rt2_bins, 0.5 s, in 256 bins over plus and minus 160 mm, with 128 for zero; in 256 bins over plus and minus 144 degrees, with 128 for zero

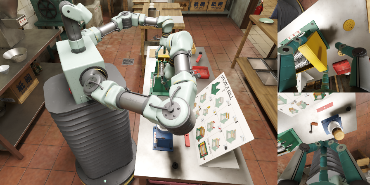R 351 -318 312, 0 0 -100, -99 -14 0, 0, tips 0 -8 146, 6 5 147, -7 4 146. L 619 158 165, -1 -2 -100, 50 86 -2, 95, tips 0 43 147, 57 -24 147, -58 -24 147. Base. Camera -22 -775 853, 30 66 -69, 90 -43 -3

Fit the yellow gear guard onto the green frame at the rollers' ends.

0 128 128 128 128 128 128 255 128 128 128 128 128 128 128 128 128 128 128 122 128 128 128 111 128 128 128 128 128 128 128 128 128 128 128 128
